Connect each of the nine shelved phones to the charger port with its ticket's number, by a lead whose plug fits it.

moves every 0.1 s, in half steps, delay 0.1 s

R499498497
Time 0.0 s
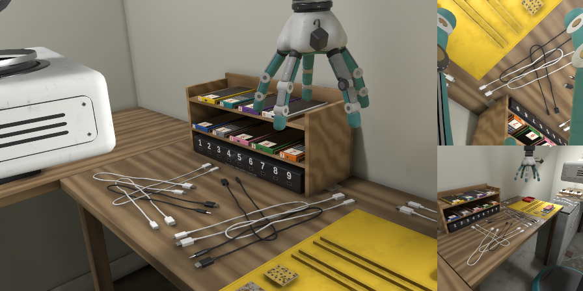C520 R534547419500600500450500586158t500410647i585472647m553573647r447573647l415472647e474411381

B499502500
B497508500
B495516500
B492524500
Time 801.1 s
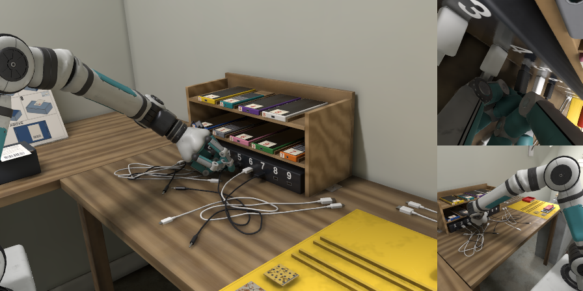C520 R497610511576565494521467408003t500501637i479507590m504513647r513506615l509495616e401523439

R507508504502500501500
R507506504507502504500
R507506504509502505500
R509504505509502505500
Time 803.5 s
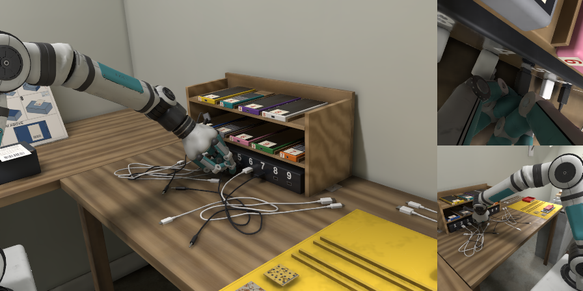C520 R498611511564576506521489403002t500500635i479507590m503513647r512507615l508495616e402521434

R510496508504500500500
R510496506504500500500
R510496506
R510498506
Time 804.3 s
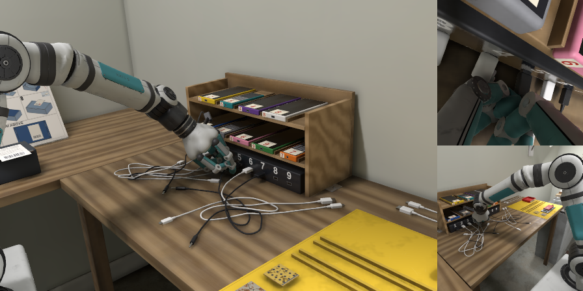C520 R498611512563577507521492403004t500502635i479507590m502514647r512507615l508496616e402521434

Rt500498502r500498498l501502498
R510498503t500496503m502497499
R508498502l501502498
R506496501m502497500
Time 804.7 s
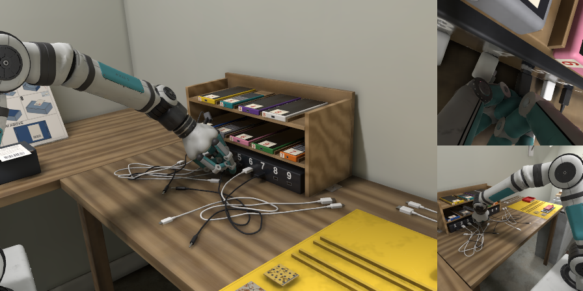C520 R498611512563577507521492402004t500502636i479507590m502514647r512508615l508497616e402521434

R504496500t500496503
R503496499t500498501
R501496498
hold
Rl501502498
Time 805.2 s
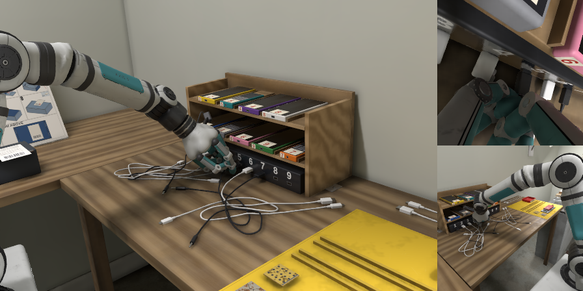C520 R498611512563577507521492403004t500501636i479507590m503514647r512508615l508496616e401521433

Rt500498501
hold
Rm501501500
Rm502500500
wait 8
R501490498t500483504m512504501r497485491l508509483
R497482496502498501500m515502501
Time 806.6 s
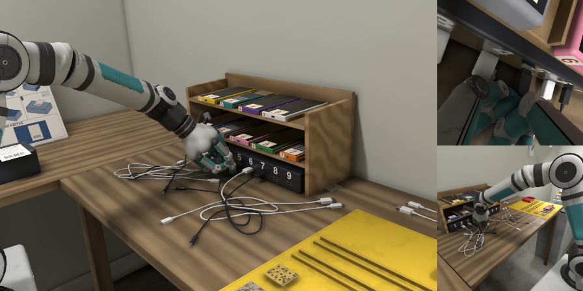C520 R498611511563577507521492403003t500500636i479507590m503514647r512508615l508496616e401521433

R495476493504496505500t500483503m517500500r497485490
R493474487509494509500t500482502m517500499r497485489
R490476481515490515500t500493504m513503499r497485489
R486480476519486520500t500499504m502505499r497485488
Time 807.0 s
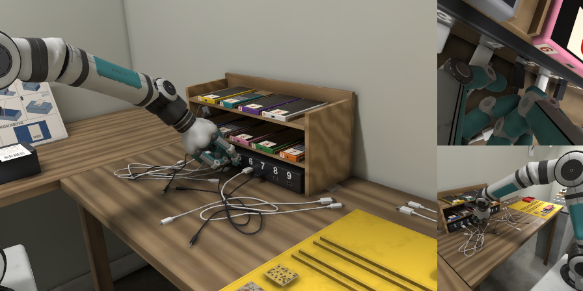C520 R497606510559580513525498403026t500477640i479507590m521515646r513505614l508495616e399519430

R488484480517486519500t500505503m493503500r497485488
R492486486514490512500t500503503m490500501
R495492493508496507500t500500502
Rt500499502r497485487
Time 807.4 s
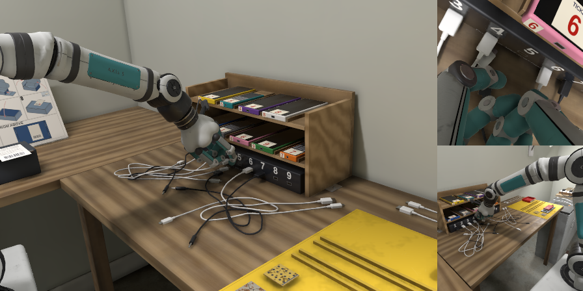C520 R494603507548583527532512406024t500479645i479507590m516520647r513504614l509494616e396517423

hold
Rm499499499
Rt500498499m498498499
hold
Rt500499500
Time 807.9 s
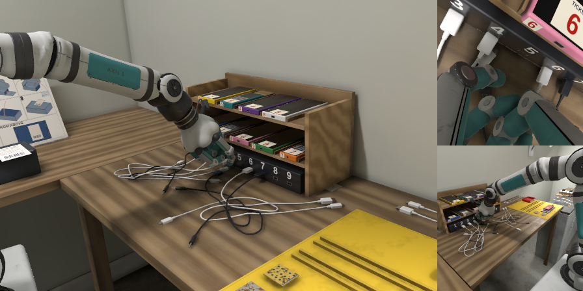C520 R494603507548584527532512406023t500477645i479507590m513517646r513504614l509494616e396517422

hold
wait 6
R487488486497500505500
R476476477491500511500
R472460473489496515500
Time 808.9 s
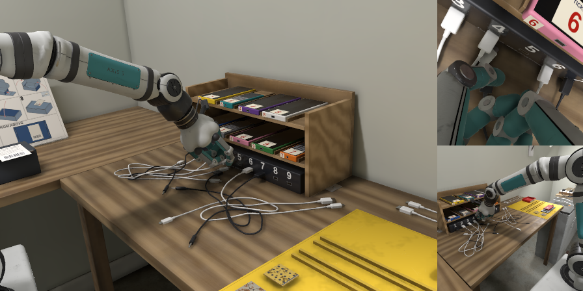C520 R492602505545585526532511406022t500477646i479507590m512517646r513504614l509494616e395517421

R472448475489492519500
R488434489490484517500
R510424503493478512500
R519422511496474511500
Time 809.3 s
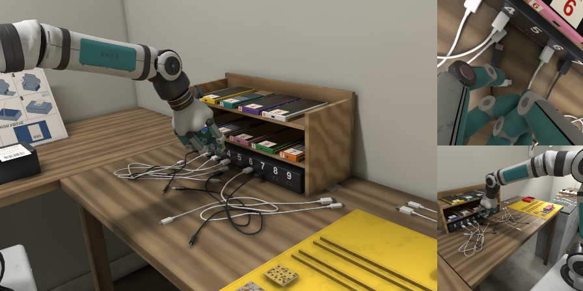C520 R488590502533592522539508408022t500477646i479507590m512517646r513504614l509494616e395516420

R521424512496472511500
R521422512496472511500
R518424512494474510500
R516440509495480509500
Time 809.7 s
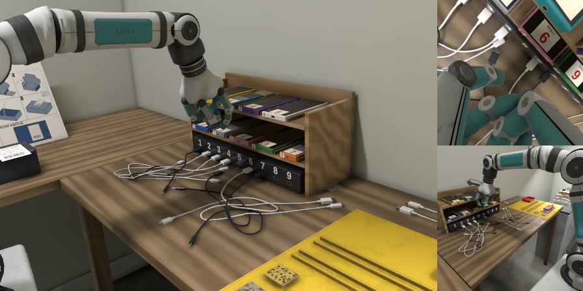C520 R492575505521595524555509417022t500477646i479507590m512517646r513504614l509494616e401518424

R510458506497484505500
R506476501
R501490498
R499498497500500500500
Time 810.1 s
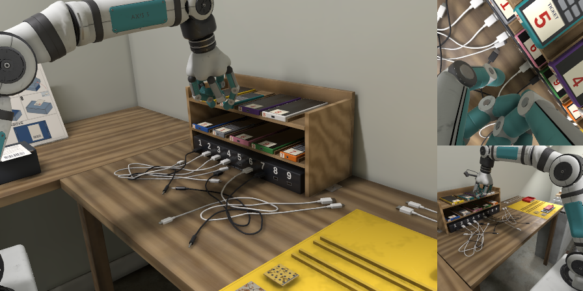C520 R494566507514596524564509424022t500477646i479507590m512517646r513504614l509494616e407521428

hold
R496498495500502500500t500507495i512496529m493490488r488497511l494505510
R476498489500508500500t500511488i563480562m495493487r483505517l437485536
R457498483500512500500t500507488i626459542m498498489r482509515l385470516
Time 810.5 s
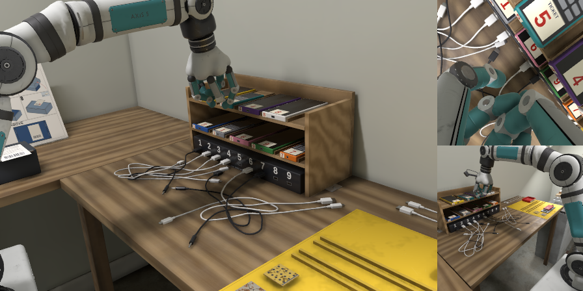C520 R494566506514596523563509423013t500481643i481506602m508511641r509504622l505494623e407521428

R466496488500508500500t500499491m504504495r486509507l397471504
Rt500494495i583475486m504503494r487512506l431481479
Rt500490499i530491483m505507497r490511503l474494483
Rt500489499i511497492m506508499r491509501
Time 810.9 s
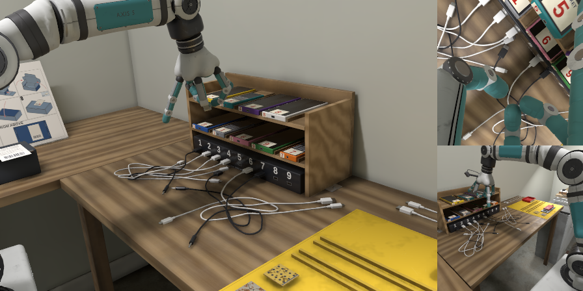C520 R488566505515596522559509420020t500482633i599467640m511516633r492515632l396465636e402519425

Rt500492500i508498493l494499495
Ri505499496
Ri506498495r498502500
Ri505498495
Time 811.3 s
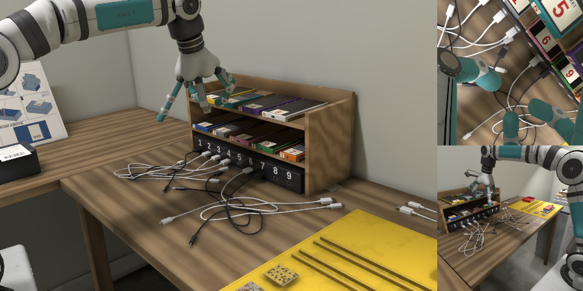C520 R488566505515596522559509420039t500472633i608465633m516522633r485522633l387464629e402519425

hold
Ri503499497r499500500
hold
Ri506498494r505492503l497499497
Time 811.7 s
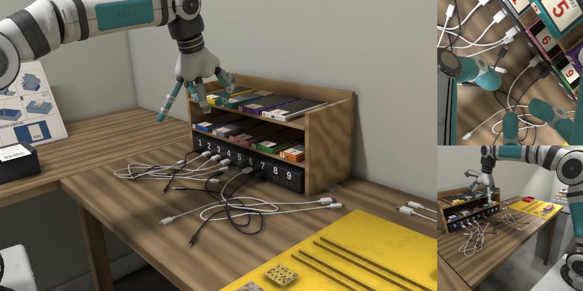C520 R488566505515596522559509420040t500472633i610464632m516523633r484523633l387464629e402519425

Ri493502506r503496504l506502505
Ri489504509r501498504l518506514
Ri480507515r497503506l519506514
Ri479507513r497504506l522507513
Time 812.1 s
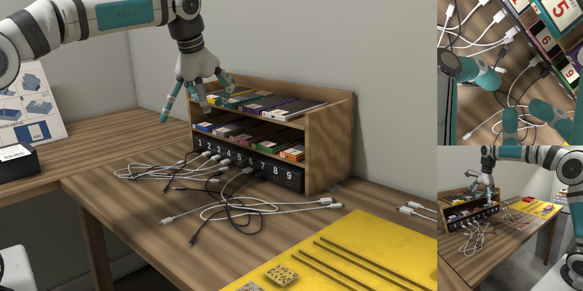C520 R488566505515596522559509420037t500472633i604466637m516523633r486519637l396467637e402519425

Ri478507512r497505506l523507511
Ri477507510r496505505l523507509
Ri476508508r496505504l524507507
Ri476508506l524508505
